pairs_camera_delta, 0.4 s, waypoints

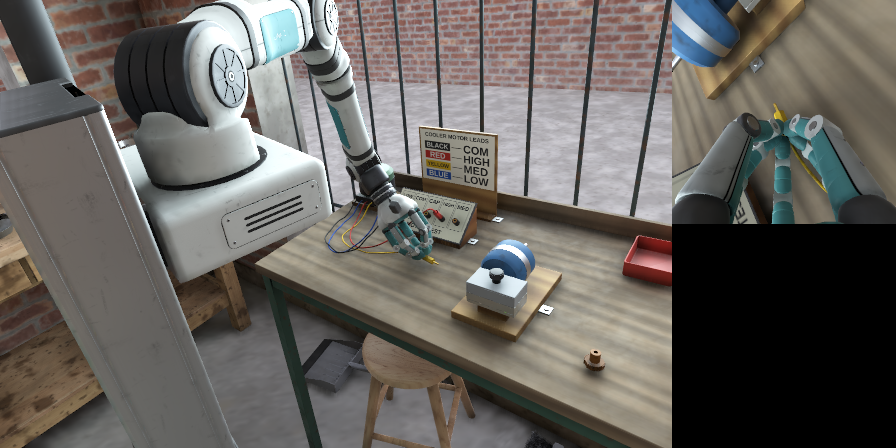R 205 65 1119, 55 83 -10, -40 36 84, 8, tips 0 -11 145, 9 -3 145, 9 9 146, -8 8 146, -10 -4 145. Base. Camera 663, -15 -87 -48

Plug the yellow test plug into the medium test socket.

position x=-1 y=-7 z=-4 rotation rx=-0.1 ry=+0.1 rz=+0.1 grip=-8 thumb thumb_x=+0 thumb_y=+4 thumb_z=-2 index index_x=-5 index_y=+2 index_z=-3 middle middle_x=-7 middle_y=-5 middle_z=-4 ring ring_x=+6 ring_y=-5 ring_z=-4 little little_x=+7 little_y=+3 little_z=-4
